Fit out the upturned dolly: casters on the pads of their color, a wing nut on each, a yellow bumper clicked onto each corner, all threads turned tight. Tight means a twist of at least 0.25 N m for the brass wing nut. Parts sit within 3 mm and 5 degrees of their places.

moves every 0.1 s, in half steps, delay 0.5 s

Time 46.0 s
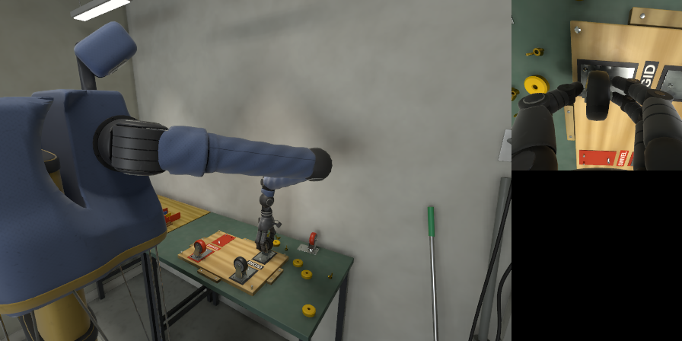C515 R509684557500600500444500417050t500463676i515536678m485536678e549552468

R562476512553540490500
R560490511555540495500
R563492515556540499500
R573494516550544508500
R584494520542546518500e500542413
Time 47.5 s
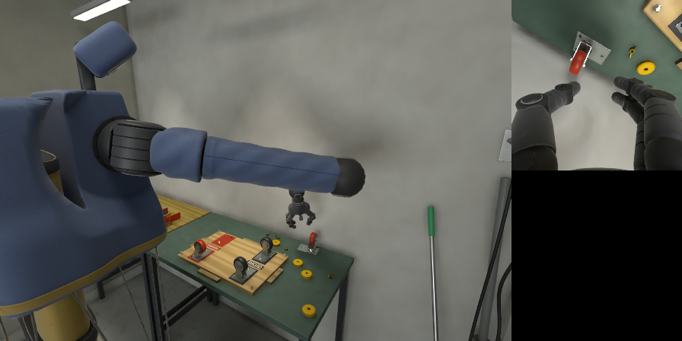C515 R561664572515591539402509518056t500460677i515539678m485539678e559553435

R528548510476518506500e433512629
R511528504489510502500e458512578
R503504499e481506534
R498496495499500497500
hold
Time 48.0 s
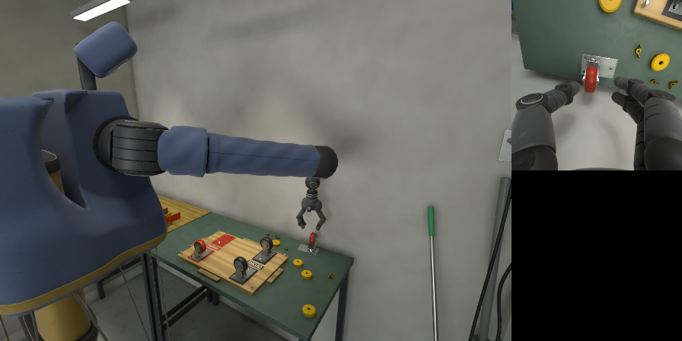C515 R574672576501600505411498545056t500460677i515539678m485539678e547551471

R496508500
R494538500
R492564497
R495572496
R500568496t500505500i500495500m500496500
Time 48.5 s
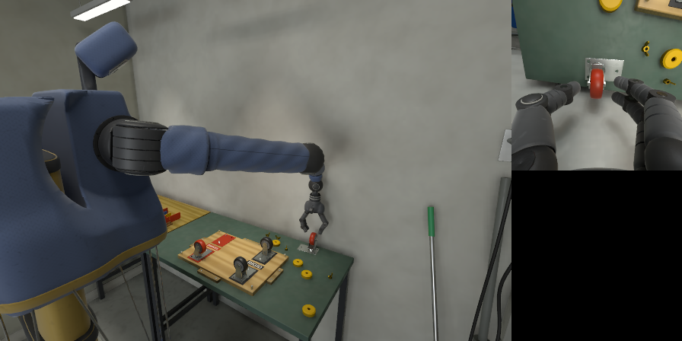C515 R575676577500600500413500549056t500460677i515539678m485539678e543551479

R497558497
R496544499t500505500m500496500
R496530499t500504500i500496500m500496500
R496518499t500505499i500496500m500496500
R496508499t500501500i500499500m500499500
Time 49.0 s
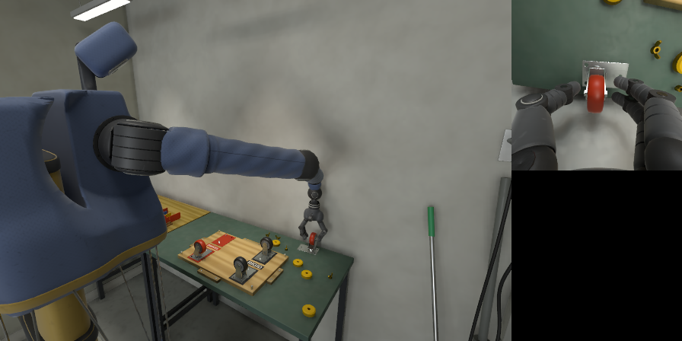C515 R575689577500600500413500549056t500460677i515539678m485539678e540559482

Rt500505499i500497500m500497500
Rt500499500i500500501m500499500
Rt500504500i500496500m500496500
Ri500495500m500496500
Ri500495500
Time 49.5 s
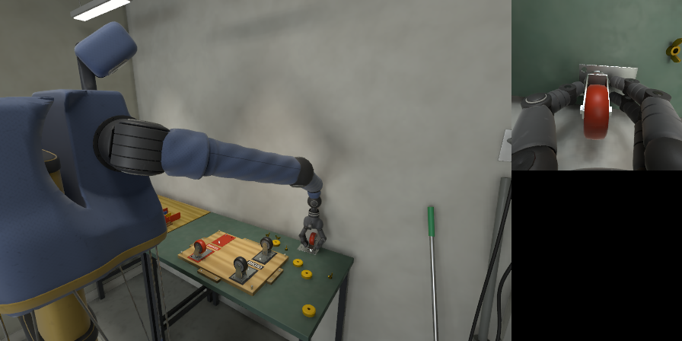C515 R575699576500600500413500549042t500468676i515532678m485532678e535566485

Rt500500501i500495500m500496500
Rt500502500i500498499m500499500
Rt500514495i500490496m500491497
Rt500526489i500482493m500483494
Rt500530487i500477492m500478492
R496494499
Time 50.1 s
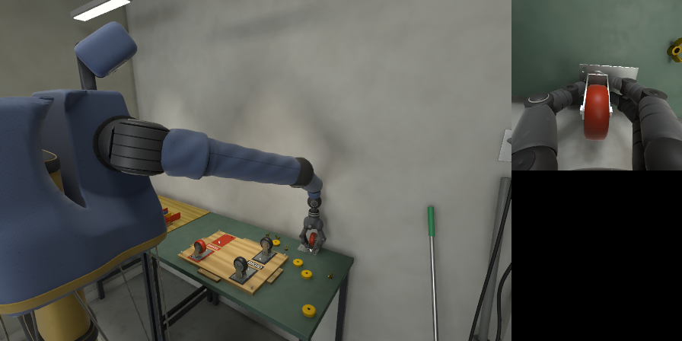C515 R575699576500600500413500549034t500470677i515527678m485527678e535566485

Ri500477492
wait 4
R495492496
hold
hold
hold
R494474500
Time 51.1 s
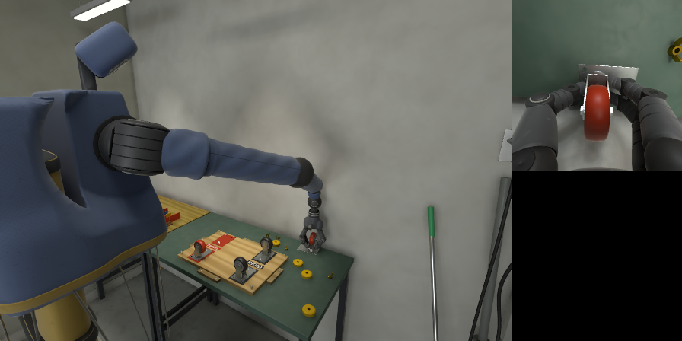C515 R575699576500600500413500549030t500474675i515526677m485526677e536566485

R491452501501500498500
R478432502505496498500
R457426501511490498500
R438432505521482495500
R424446508529476491500
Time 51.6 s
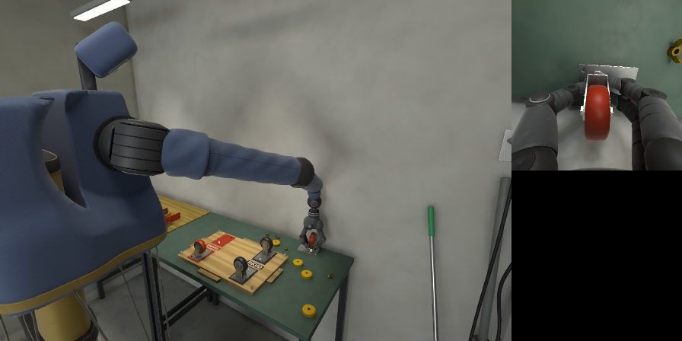C515 R575698576500600500413500549030t500474675i515526677m485526677e537565484

R413460510536472490500
R401468515540466485500
R390478515543462482500
R377486516545460476500
R373490515545460472500
